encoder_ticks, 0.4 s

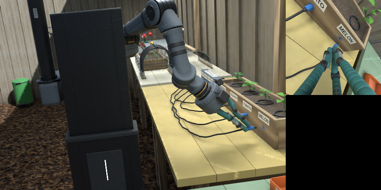R joints 52 100 63 100 -68 -46 127, -175 -509 67, 0 -71 -71, 0 -71 71, 10. Torso joints 790. Base. Camera -1218 -91 526, 96 -6 -28, -9 -99 -9
2640,3185,2763,3183,1270,1530,3489,10,790,0,0,2048

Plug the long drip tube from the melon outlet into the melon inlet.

2650,3166,2777,3166,1265,1529,3491,0,790,0,0,2048
